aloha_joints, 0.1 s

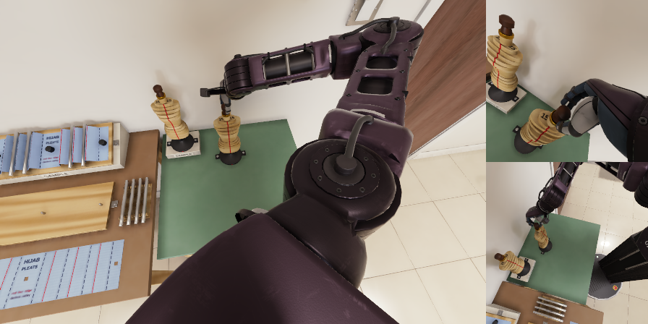R joints 79 85 -97 125 40 -68 96, 430 -359 291, 9 10 -99, 77 -64 1, 27, tips 8 18 104, 20 58 105, 5 56 105, -8 35 48, -18 34 44. Torso joints 776. Base. Head -49 61. Camera 94 -53 739, 32 -37 -87, -76 -65 0
[1.385, 1.480, -1.689, 2.183, 0.698, -1.193, 1.681, 0.34, 0.008, 0.018, 0.104, 0.020, 0.058, 0.105, 0.005, 0.056, 0.105, -0.008, 0.035, 0.048, -0.018, 0.034, 0.044, 0.776, 0.000, 0.000, 0.000, -0.858, 1.058]

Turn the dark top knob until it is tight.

[1.383, 1.531, -1.680, 2.145, 0.778, -1.000, 1.358, 0.45, 0.012, 0.015, 0.104, 0.020, 0.063, 0.105, 0.005, 0.063, 0.105, -0.008, 0.034, 0.052, -0.017, 0.033, 0.047, 0.776, 0.000, 0.000, -0.001, -0.857, 1.058]
